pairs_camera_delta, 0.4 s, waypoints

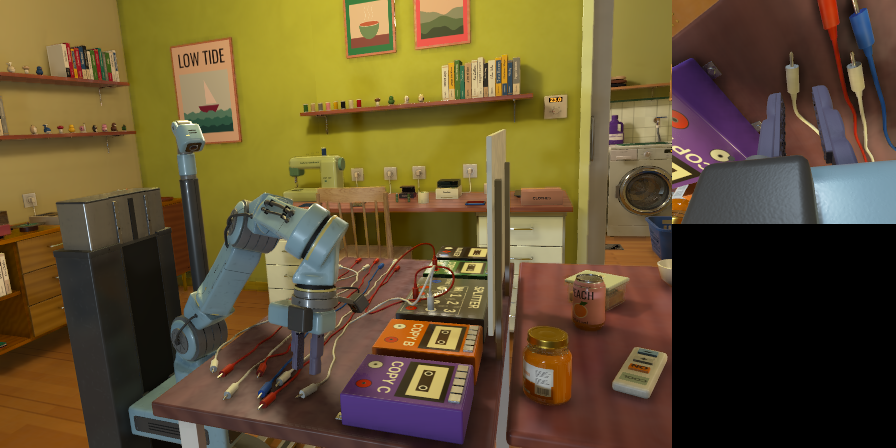R -36 212 743, -4 100 5, -80 -6 59, 23. Base. Camera 392, -7 -98 -19

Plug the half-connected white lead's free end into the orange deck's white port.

position x=+0 y=+3 z=-1 rotation rx=+0.8 ry=+5.8 rz=+1.2
